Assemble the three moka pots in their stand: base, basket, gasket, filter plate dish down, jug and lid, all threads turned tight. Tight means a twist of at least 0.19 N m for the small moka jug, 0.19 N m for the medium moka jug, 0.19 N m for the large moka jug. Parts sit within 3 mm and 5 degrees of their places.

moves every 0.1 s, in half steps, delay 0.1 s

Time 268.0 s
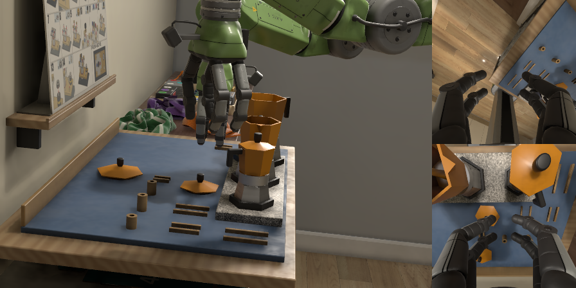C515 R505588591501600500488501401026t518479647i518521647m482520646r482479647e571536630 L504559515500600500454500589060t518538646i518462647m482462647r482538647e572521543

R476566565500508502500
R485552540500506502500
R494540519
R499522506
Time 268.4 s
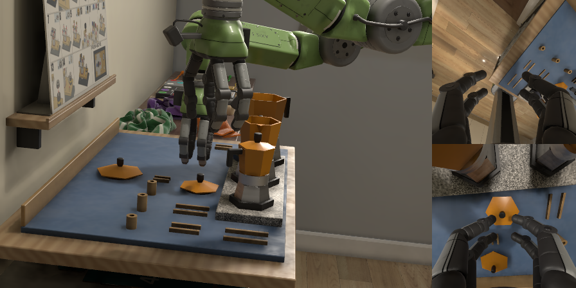C515 R500602604501600500482500402026t518479647i518521647m482520646r482479647e570541635 L505559515500600500454500589060t518538646i518462647m482462647r482538647e573521543

R502510502
R502502502
hold
hold
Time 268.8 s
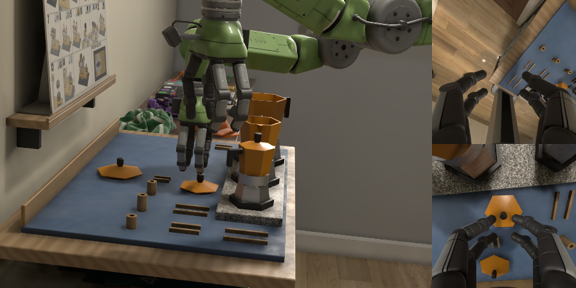C515 R499606605500600500482500402026t518479647i518521647m482520646r482479647e570542635 L505559515500600500454500589060t518538646i518462647m482462647r482538647e573521543

hold
R502500502
R502508502
R502516502
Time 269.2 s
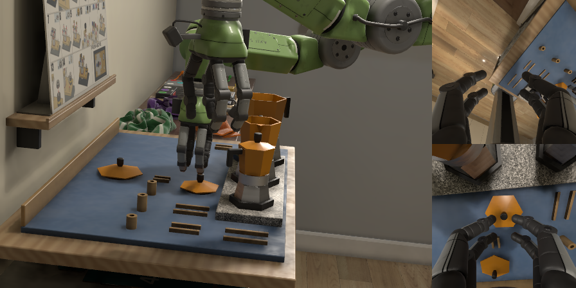C515 R499606605500600500482500402026t518479647i518521647m482520646r482479647e570542635 L505559515500600500454500589060t518538646i518462647m482462647r482538647e573521543

R500520502
R500520502500498500500
R500518502
R500512502
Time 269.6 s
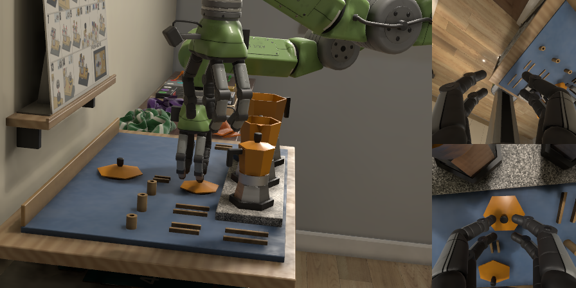C515 R499610605500600500482500402026t518479647i518521647m482520646r482479647e570543635 L505559515500600500454500589060t518538646i518462647m482462647r482538647e573521543

hold
hold
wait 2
Rt500503500i500497500m500498501r500503500
Rt500505500i500495500m500496501r500506500
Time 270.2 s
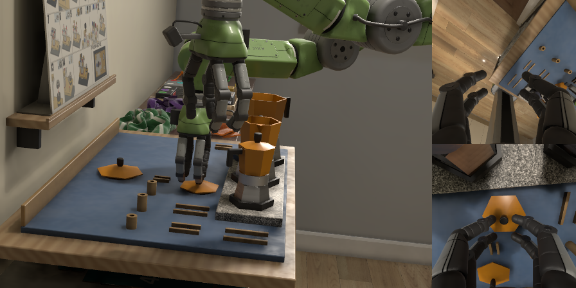C515 R499612605500600500482500402026t518479647i518521647m482520646r482479647e570543635 L505559515500600500454500589060t518538646i518462647m482462647r482538647e573521543

Rt500505500i500495500m500496500
Rt500505500i500495500m500494500r500506500
Rt500505500i500495500m500494500r500506500
Rt500505500i500495500m500495500r500506500
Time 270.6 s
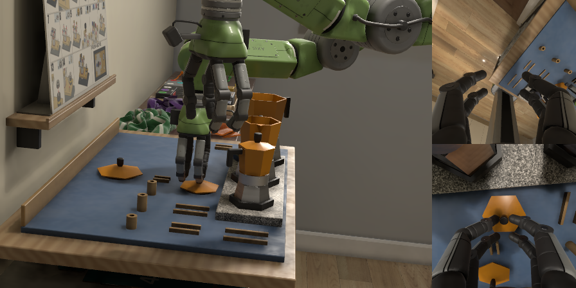C515 R499612605500600500482500402014t518486647i518516647m482515647r482486647e570543635 L505559515500600500454500589060t518538646i518462647m482462647r482538647e573521543

Rt500501500i500499500m500494500r500506500
Rm500494500r500506500
Rt500500499i500500499m500494499r500506499
Rt500503499i500497499m500498499r500502499
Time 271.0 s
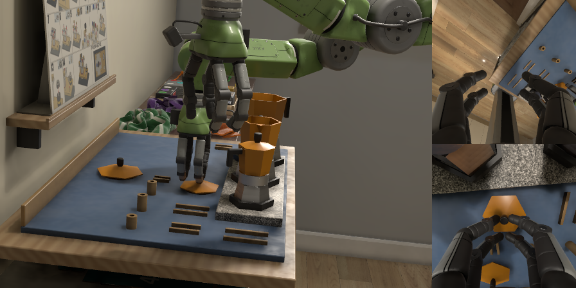C515 R499612605500600500482500402013t518486647i518515647m482509647r482493647e570543635 L505559515500600500454500589060t518538646i518462647m482462647r482538647e573521543

Rt500506498i500492497m500495497r500505497
Rt500509497i500487495m500490495r500510495
Rt500510496i500484494m500488494r500512494
Ri500485494
hold
Rt500510496
hold
R502496502
R502476502
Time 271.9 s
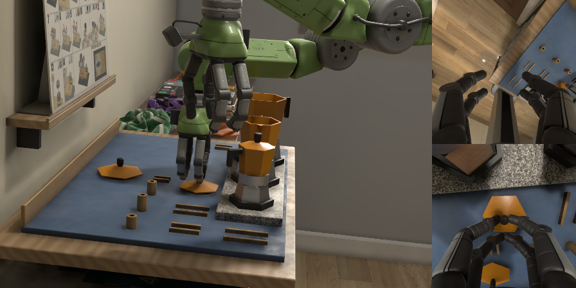C515 R499612605500600500482500402009t518488647i518514646m482506645r482495646e570543635 L505559515500600500454500589060t518538646i518462647m482462647r482538647e573521543

R502450502500496500500
R503416506500486502500
R507394509500478500500
R509378511500472500500
